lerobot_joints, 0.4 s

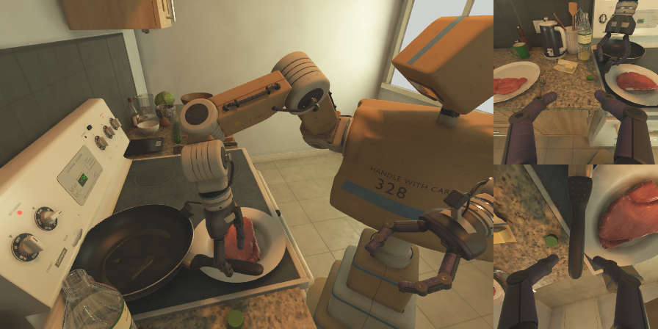R joints 134 -4 141 78 69 49 16, 447 -317 118, -5 18 -98, -97 -25 0, 54, tips 0 -35 146, 0 35 146. L joints 132 8 -101 135 -53 -40 -94, 374 -47 201, 65 -62 -43, -69 -72 0, 59, tips 0 38 146, 0 -38 146. Torso joints 472. Camera 723 -107 552, -72 -47 -51, -54 84 -1
{"right_j1.pos": 133.8, "right_j2.pos": -3.7, "right_j3.pos": 140.5, "right_j4.pos": 77.9, "right_j5.pos": 68.6, "right_j6.pos": 48.5, "right_j7.pos": 15.9, "right_grip.pos": 42, "right_thumb_x.pos": 0.0, "right_thumb_y.pos": -35.4, "right_thumb_z.pos": 146.2, "right_index_x.pos": 0.0, "right_index_y.pos": 34.8, "right_index_z.pos": 146.5, "left_j1.pos": 132.1, "left_j2.pos": 8.2, "left_j3.pos": -101.4, "left_j4.pos": 135.4, "left_j5.pos": -52.9, "left_j6.pos": -40.1, "left_j7.pos": -94.0, "left_grip.pos": 47, "left_thumb_x.pos": 0.0, "left_thumb_y.pos": 38.1, "left_thumb_z.pos": 146.0, "left_index_x.pos": 0.0, "left_index_y.pos": -37.6, "left_index_z.pos": 146.3, "t1.pos": 472.3}

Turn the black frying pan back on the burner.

{"right_j1.pos": 130.4, "right_j2.pos": -6.7, "right_j3.pos": 136.8, "right_j4.pos": 82.0, "right_j5.pos": 68.7, "right_j6.pos": 42.1, "right_j7.pos": 12.5, "right_grip.pos": 43, "right_thumb_x.pos": 0.0, "right_thumb_y.pos": -36.0, "right_thumb_z.pos": 146.2, "right_index_x.pos": 0.0, "right_index_y.pos": 34.6, "right_index_z.pos": 146.5, "left_j1.pos": 132.1, "left_j2.pos": 8.2, "left_j3.pos": -101.4, "left_j4.pos": 135.5, "left_j5.pos": -52.9, "left_j6.pos": -40.3, "left_j7.pos": -93.9, "left_grip.pos": 47, "left_thumb_x.pos": 0.0, "left_thumb_y.pos": 38.2, "left_thumb_z.pos": 146.0, "left_index_x.pos": 0.0, "left_index_y.pos": -38.2, "left_index_z.pos": 146.2, "t1.pos": 472.7}
